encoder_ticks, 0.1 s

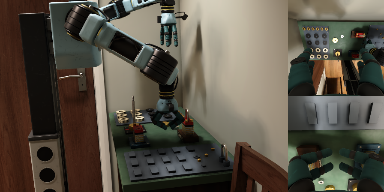R joints 58 24 -94 99 58 -78 -101, 371 -37 863, 0 0 -100, -100 0 0, 13, tips 19 -15 109, 19 14 109, -19 14 109, -19 -14 109. L joints 110 55 -94 108 -75 98 -36, 441 216 1193, 0 0 -100, 0 -100 0, 112, tips 19 66 131, 19 -66 131, -19 -66 131, -19 66 131. Torso joints 814. Base. Camera 99 -1387 1305, 13 97 -21, 99 -14 -5
2706,2326,974,3174,2707,1162,900,13,19,-15,109,19,14,109,-19,14,109,-19,-14,109,3304,2669,979,3280,1197,3165,1643,112,19,66,131,19,-66,131,-19,-66,131,-19,66,131,814,0,0,2048

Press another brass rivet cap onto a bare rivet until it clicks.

2720,2363,993,3081,2747,1207,772,13,19,-15,109,19,14,109,-19,14,108,-19,-14,108,3303,2669,978,3279,1197,3165,1642,112,19,66,131,19,-66,131,-19,-66,131,-19,66,131,814,0,0,2048
